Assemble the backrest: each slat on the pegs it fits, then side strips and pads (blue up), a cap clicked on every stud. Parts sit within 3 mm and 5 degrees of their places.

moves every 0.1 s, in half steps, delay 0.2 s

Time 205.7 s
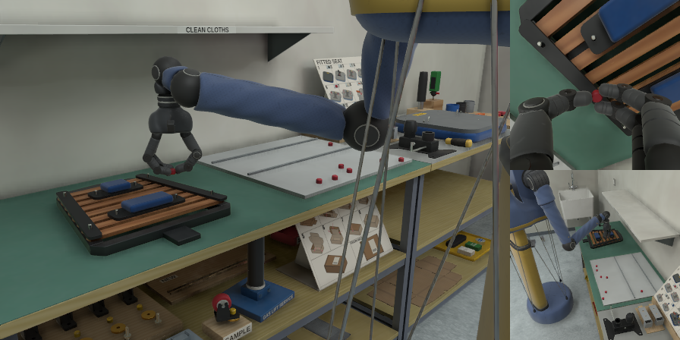C516 R444590550501600500401501487005t500484658i515515660m485510660e566551520

R402496475499494502500
R402496475499494502500
R402496475501496503500
R402496475501496503500
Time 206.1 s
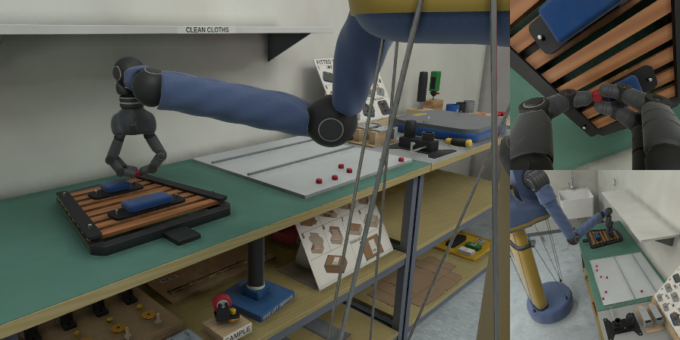C516 R421590545501600500402501483005t500484658i515515660m485510660e545548517

R402494475501496503500
R403496475501496503500
R409498478501496503500
R417498479501496503500
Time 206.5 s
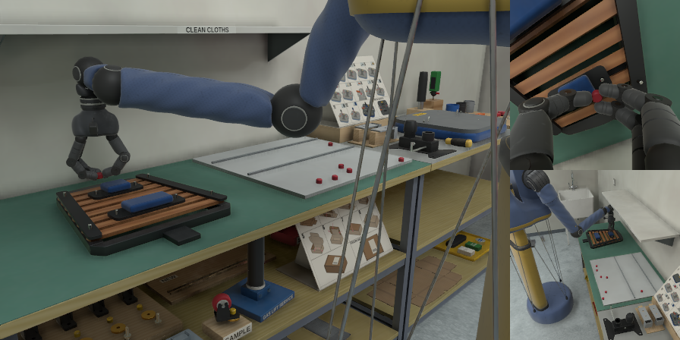C516 R399590540501600500402501480005t500484658i515515660m485510660e524542511

R433502482501496503500
R451508486
R471512491501498503500
R486512496
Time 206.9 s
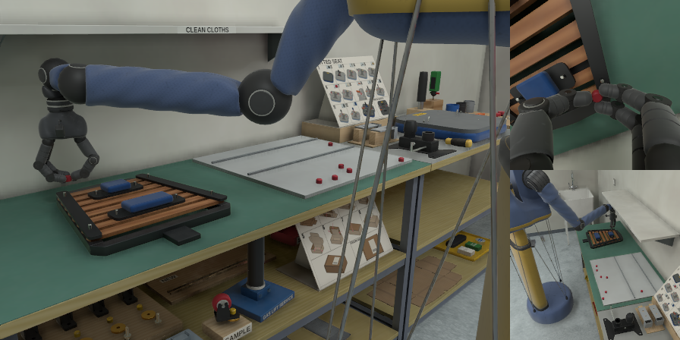C516 R382591536501600500403501477005t500484658i515515660m485510660e507533506

R495508496t500502499m500499500
hold
hold
R503496499500500500500m500499500
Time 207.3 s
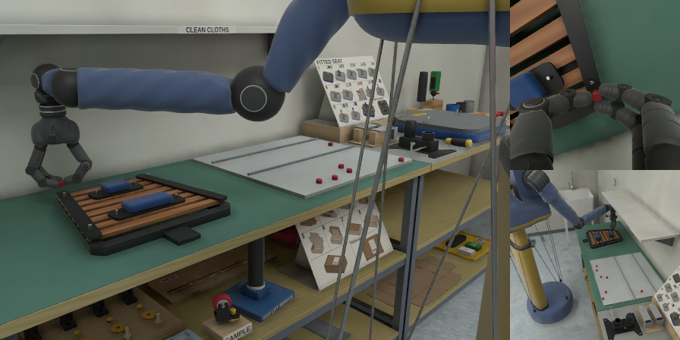C516 R378593535500600500403500476005t500484658i515515660m485510660e503531504

hold
hold
hold
hold
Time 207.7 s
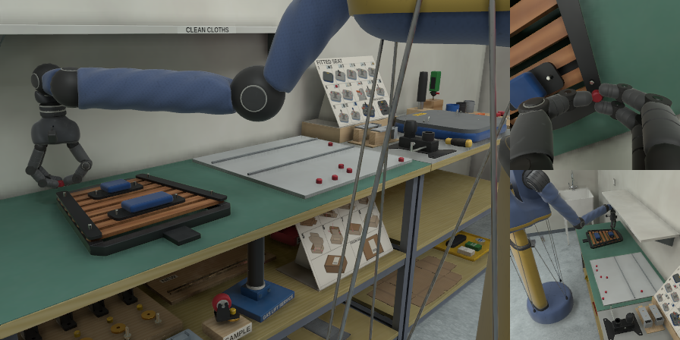C516 R378593536500600500403500476006t500484658i515515660m485510660e503531504

hold
hold
R503496499
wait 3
R509500489
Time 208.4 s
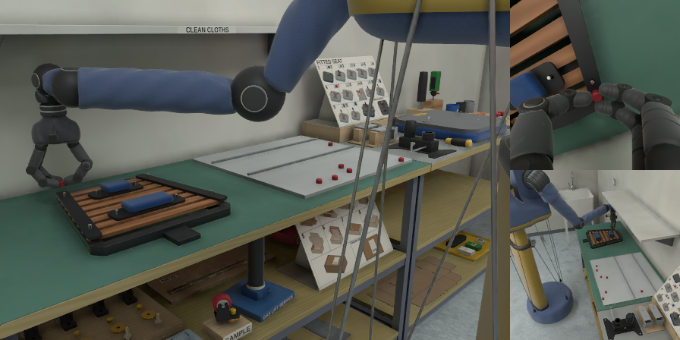C516 R379593536500600500403500476006t500484658i515515660m485510660e503531504

R515502481
R517506482
R513508486
R506510492
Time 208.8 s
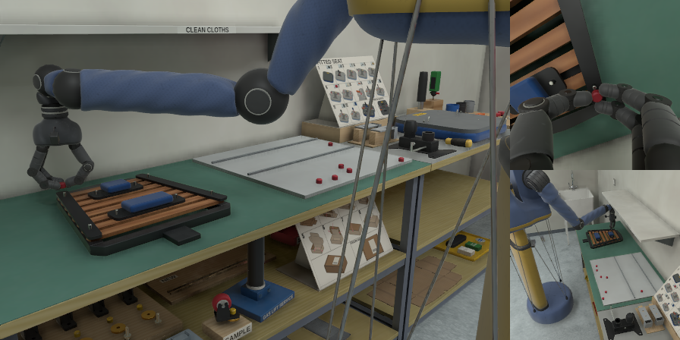C516 R381594533500600500403500476006t500484658i515515660m485510660e505532503

R502510496
R501510498
R503510499
hold
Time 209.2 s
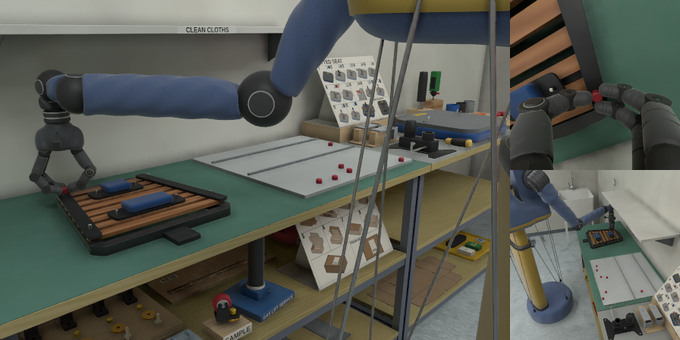C516 R382597532500600500403500476006t500484658i515515660m485510660e507534502

hold
R501496498
hold
hold
